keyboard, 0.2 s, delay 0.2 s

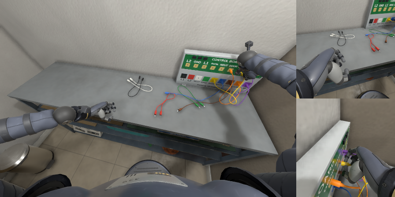R 610 420 532, 14 86 49, 96 0 -27, 2, tips 15 34 107, 22 57 109, 6 46 62, -10 43 56, -22 42 50. L -194 504 280, 57 82 -8, -14 0 -99, 13, tips 17 -27 107, 17 -67 107, 7 -44 74, -10 -40 66, -22 -39 60. Base. Head -2 52. Camera 595, 0 79 62, 100 0 0

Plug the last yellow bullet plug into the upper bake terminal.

R> w5 e1 x1 thumb 1 3 -2 index 1 -2 -1
